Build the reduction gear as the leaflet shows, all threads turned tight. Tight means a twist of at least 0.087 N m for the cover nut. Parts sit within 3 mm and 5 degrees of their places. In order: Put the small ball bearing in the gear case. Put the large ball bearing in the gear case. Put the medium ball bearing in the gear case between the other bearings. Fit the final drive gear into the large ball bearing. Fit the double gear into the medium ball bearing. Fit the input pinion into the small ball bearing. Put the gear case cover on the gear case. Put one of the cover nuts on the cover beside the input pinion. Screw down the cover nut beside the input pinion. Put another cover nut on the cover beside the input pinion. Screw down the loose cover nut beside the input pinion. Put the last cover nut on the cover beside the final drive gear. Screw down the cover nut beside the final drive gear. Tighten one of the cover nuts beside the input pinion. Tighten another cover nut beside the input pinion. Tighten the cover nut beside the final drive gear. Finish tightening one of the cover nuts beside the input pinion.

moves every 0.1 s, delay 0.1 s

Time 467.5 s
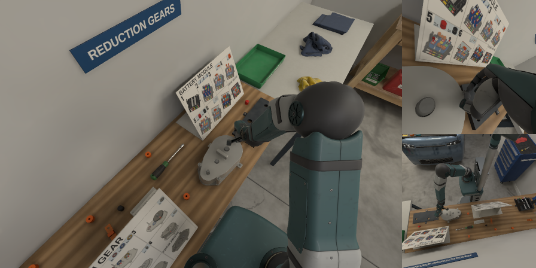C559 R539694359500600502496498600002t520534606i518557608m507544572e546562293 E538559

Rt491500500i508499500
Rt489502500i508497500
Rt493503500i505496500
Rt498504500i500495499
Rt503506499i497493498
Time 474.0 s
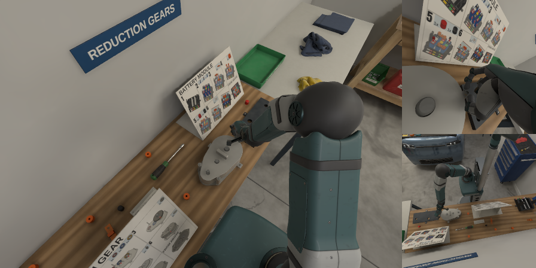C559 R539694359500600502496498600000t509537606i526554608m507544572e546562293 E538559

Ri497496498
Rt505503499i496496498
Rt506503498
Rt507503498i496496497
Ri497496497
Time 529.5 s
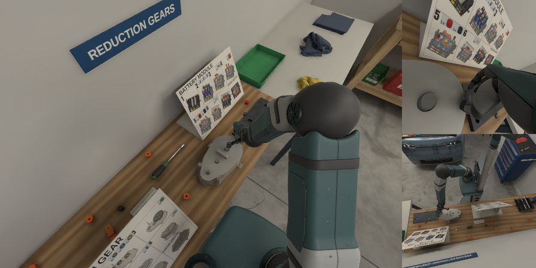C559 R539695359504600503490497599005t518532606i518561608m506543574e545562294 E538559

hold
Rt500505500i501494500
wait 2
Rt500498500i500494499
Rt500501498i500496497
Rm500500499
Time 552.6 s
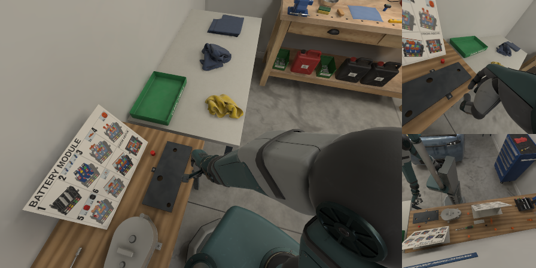C559 R488670308474595484487513598006t517532607i518562608m506543574e531538256 E538559

B500499569
B500499574
R500500499 B500499579
B500499582
B501499584
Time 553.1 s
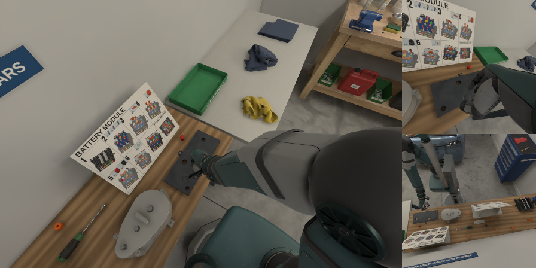C559 R488670308474595483487513598006t517532607i518562608m506543574e531538256 E538559

B501499584
B501499585
B500499584
B501499582
B501499578
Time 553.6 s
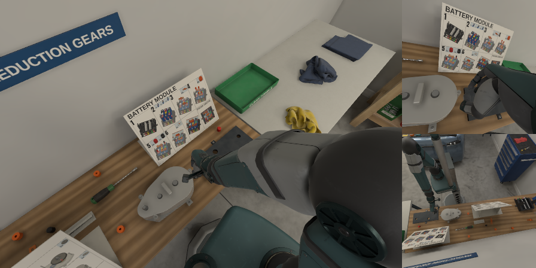C559 R488670308474595483487513598006t517532607i518562608m506543574e532538256 E538559

B501499574
B501499569
B501499562
B501499555
B501499548
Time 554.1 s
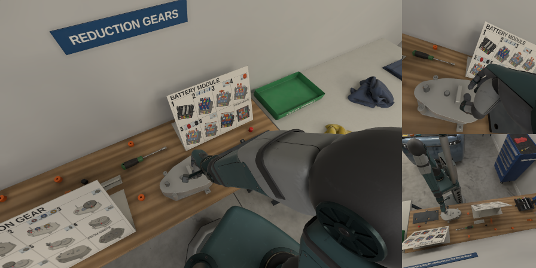C559 R488670308474595483487513598006t517532607i518562608m506543574e531538256 E538559

B501499540
B500499531
B500499521
R501500500 B501499511
hold
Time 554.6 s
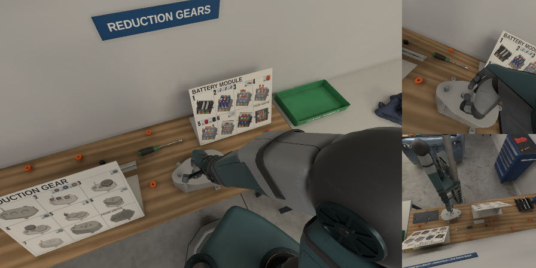C559 R488670308474595484487513598006t517532607i518562608m506543574e531538256 E538559

R501500501
hold
hold
hold
hold
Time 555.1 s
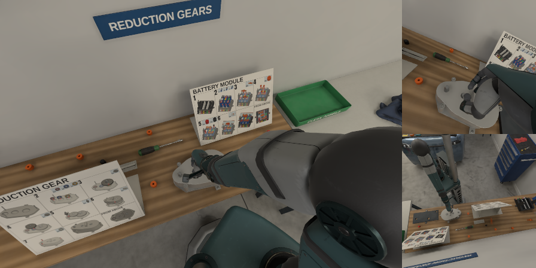C559 R489670308474595484487513598006t517532607i518562608m506543574e530538256 E538559

R498503498502495498500 B500500500
R496506497504490496500
R494509496506487495500
R494509496506485495500
R493510494507484494500
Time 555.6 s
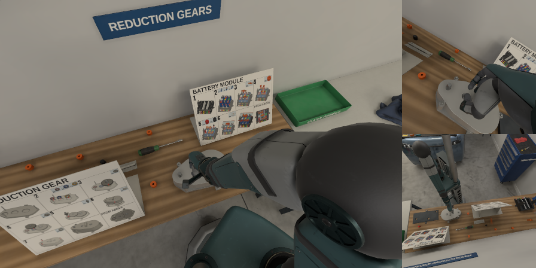C559 R487673307481597486473508596006t517532607i518562608m506543574e528539258 E538559

R493510494507484494500
R493510495507485494500
R494509495507485495500
R494509494507485495500
R494510493507485494500
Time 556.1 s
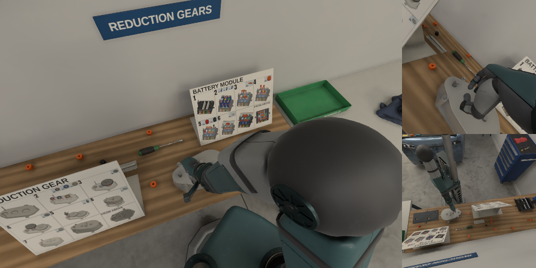C559 R485678305495600495448501585006t517532607i518562608m506543574e523542261 E538559

R493510494507485494500
R493510495507486495500
R493510494507486495500
R494510493507485494500
R494510494508485494500
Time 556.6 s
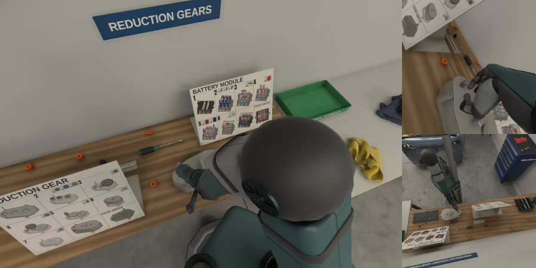C559 R482683303505600508427498568006t517532607i518562608m506543574e518546264 E538559

R494510494508486495500
R495509495507487496500
R496507495505490496500
R497504497503494498500
hold
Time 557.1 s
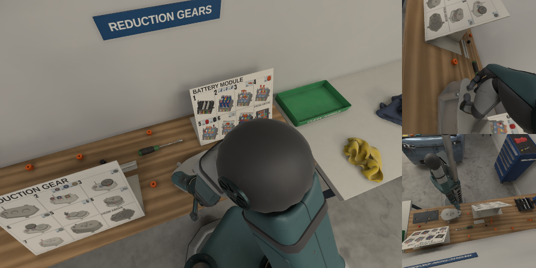C559 R479688301510597522413498550006t517532607i518562608m506543574e512549267 E538559

hold
hold
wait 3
R501508499
R501515498
R500516499
